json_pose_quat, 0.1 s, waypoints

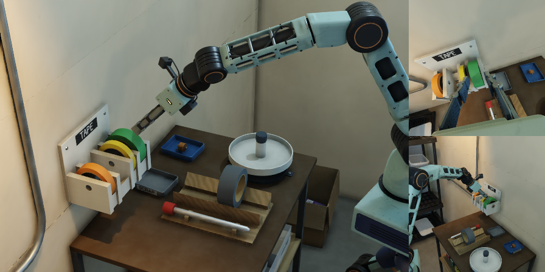R 604 385 298, 66 16 -74, 21 -98 -3, 44. Base. Camera -394 1351 1176, 53 -64 -56, -77 -63 -1
{"arm": {"position": [0.604, 0.385, 0.298], "rotation": [0.051, -0.927, -0.096, -0.359], "gripper": 0.044}, "base": [0.000, 0.000, 0.000]}

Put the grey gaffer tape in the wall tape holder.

{"arm": {"position": [0.580, 0.366, 0.288], "rotation": [0.037, -0.945, 0.013, -0.325], "gripper": 0.046}}
